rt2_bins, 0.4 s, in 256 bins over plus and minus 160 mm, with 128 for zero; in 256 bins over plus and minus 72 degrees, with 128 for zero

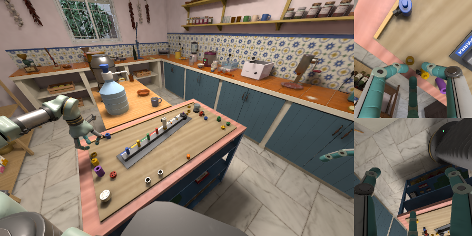R 396 -380 268, 0 0 -100, 0 100 0, 142, tips 0 -82 147, 71 41 147, -71 41 147. L 364 606 99, -1 -1 -100, 62 -78 0, 30, tips 0 29 145, 17 -10 143, -17 -10 143. Base. Head 19 36. Camera 107 29 588, 76 26 -59, 32 -95 0

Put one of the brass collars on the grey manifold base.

0 128 128 128 128 128 128 0 128 128 128 128 128 128 128 128 128 122 132 110 128 127 129 173 128 132 130 138 122 132 118 122 132 128 128 128 128 128
